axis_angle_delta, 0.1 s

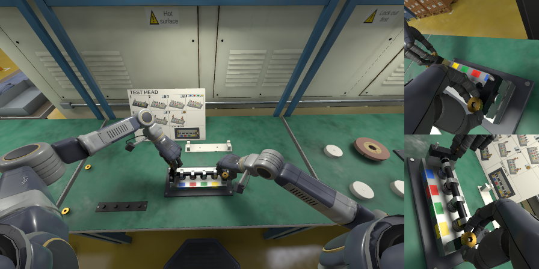R 393 -105 121, 0 0 -100, 69 72 0, 19, tips 15 30 124, 23 64 125, 6 64 124, -10 43 56, -22 42 51. L 450 125 121, 1 -1 -100, 56 83 0, 19, tips 16 -30 124, 24 -64 124, 6 -63 125, -10 -42 56, -22 -42 51. Base. Camera 111 -2 710, 66 -1 -75, -2 -100 0

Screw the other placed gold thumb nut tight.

right position: 0.1 0.0 0.1; rotation: -0.02 0.00 -1.00 26.0; gripper: 0.4; thumb: 0.3 1.9 -0.6; index: -0.2 -0.9 -0.3; middle: 0.0 -0.8 -0.3; ring: 0.0 0.0 -0.1; little: 0.0 0.0 0.0
left position: 0.0 0.0 0.1; rotation: 0.02 0.00 -1.00 26.0; gripper: 0.3; thumb: -0.1 -2.0 -0.7; index: -0.2 0.9 -0.3; middle: -0.1 1.1 -0.4; ring: 0.0 -0.1 -0.1; little: 0.0 0.0 0.0
base: 0.0 0.0 0.0
